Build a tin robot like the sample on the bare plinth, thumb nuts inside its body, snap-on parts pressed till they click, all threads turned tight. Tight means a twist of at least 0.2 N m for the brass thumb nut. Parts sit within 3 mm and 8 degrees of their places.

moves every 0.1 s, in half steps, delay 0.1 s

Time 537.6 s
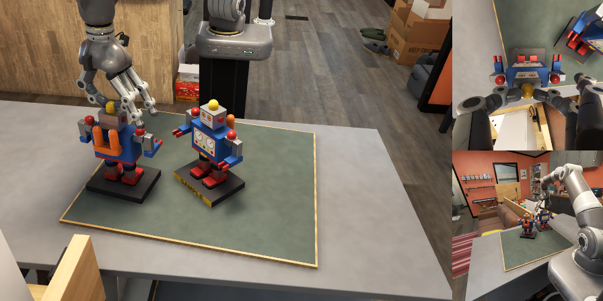C537 R437620449499600499593500464018t500478658i530598675m500519660r470595676e470542542

R500520498
R500516498
R500508500
R500502500
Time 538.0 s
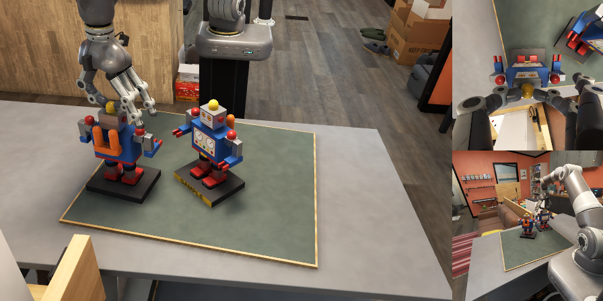C537 R437620449500600500593500464018t500478658i530596676m500519660r470595676e470543542

R500498500
R500494500
hold
hold
hold
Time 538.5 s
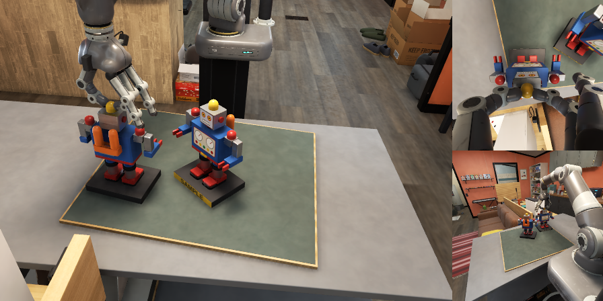C537 R437620449500600500593500464017t500478659i530596676m500518661r470595676e470543542

R500500500
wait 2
Rt500511494m500483490
Rt500500499m500499500
Rt500498500m500501500
Rt500497500m500503500
Rt500496500m500505500
Rt500493500i500508496m500509500r500508496
Rt500486500i500517490m500515500r500517491
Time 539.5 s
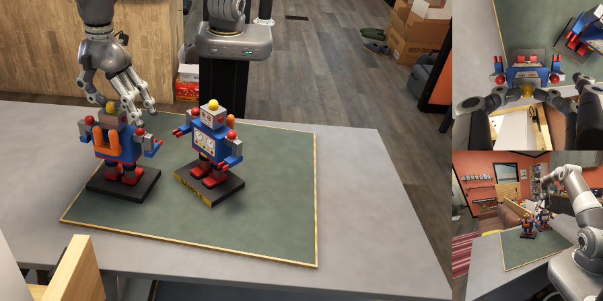C537 R437620449500600500593500464022t500476658i530596676m500521661r470595676e470542542

R500500500t500486504i500517490m500514503r500523486
Ri500516489r500519487
Rt500495503i500514490
Ri500511492r500508493
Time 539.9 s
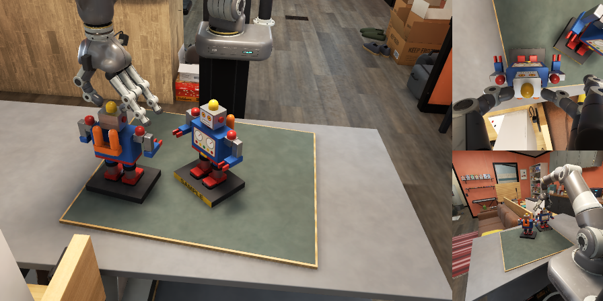C537 R437620449500600500593500464050t500462661i530613666m500536663r470616664e470543542

hold
Ri500503498
hold
R500494502
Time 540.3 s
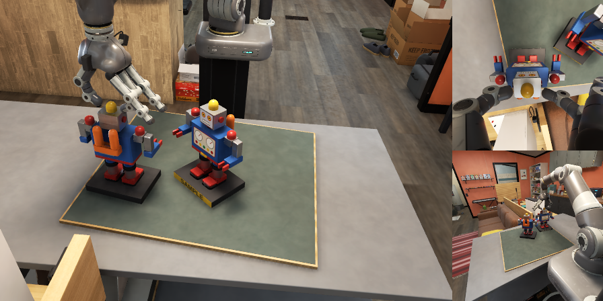C537 R437620449500600500593500464053t500461662i530623658m500537664r470624658e470543541

R501482506t500500499
R507468515
R513452532
R523440553
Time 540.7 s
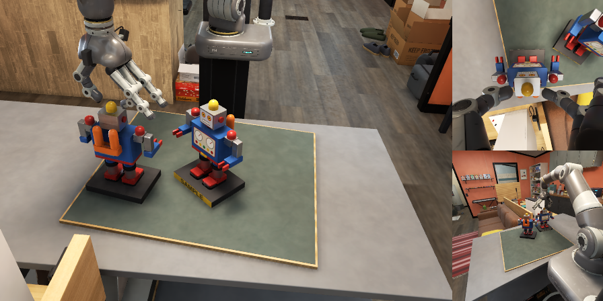C537 R437616450500600500593500464053t500461662i530624657m500537664r470624657e471540543

R532434572
R536438579
R533446574
R526460559
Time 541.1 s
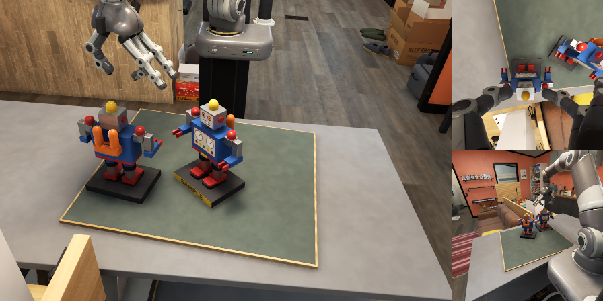C537 R444603465500600499593500464053t500461662i530624657m500537664r470624657e477524558

R518474537
R510486521
hold
hold
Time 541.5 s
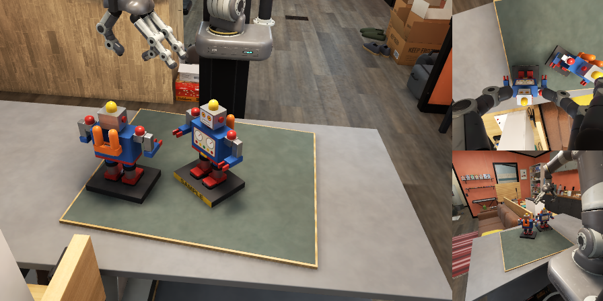C537 R448596474500600499593500464053t500461662i530624657m500537664r470624657e481517567

hold
R500500500
hold
hold
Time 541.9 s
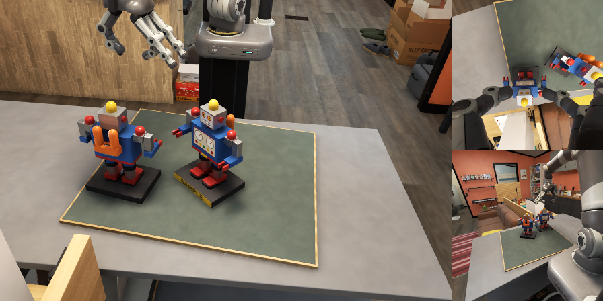C537 R448596474500600500593500464053t500461662i530624657m500537664r470624657e481517567

hold
hold
hold
hold
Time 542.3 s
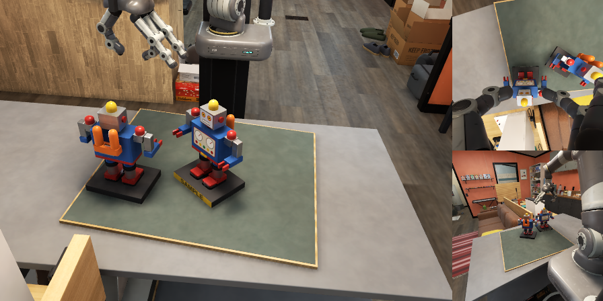C537 R448596474500600500593500464053t500461662i530624657m500537664r470624657e481517567

hold
hold
hold
hold
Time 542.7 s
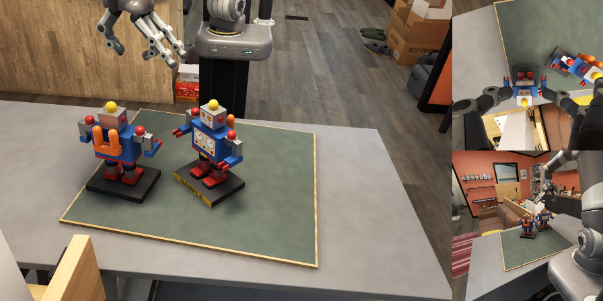C537 R448596474500600500593500464053t500461662i530624657m500537664r470624657e481517567

done
